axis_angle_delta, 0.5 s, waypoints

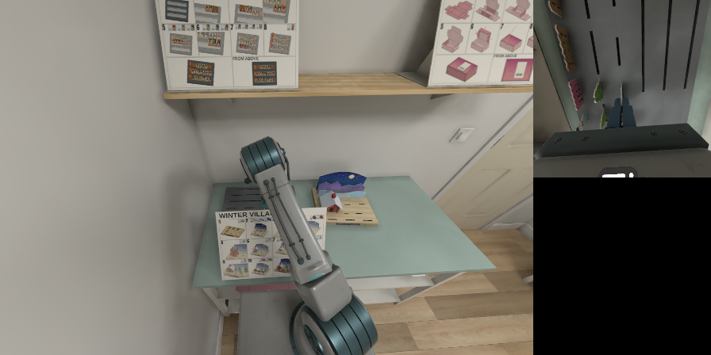R 613 123 74, 0 0 -100, 100 -1 0, 2. Base. Head -3 43. Camera 7 146 810, 73 -4 -68, -5 -100 0

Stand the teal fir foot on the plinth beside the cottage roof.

position: 0.4 -3.5 9.6; rotation: 0.48 -0.56 0.68 0.1; gripper: 0.0
base: 0.0 0.0 0.0
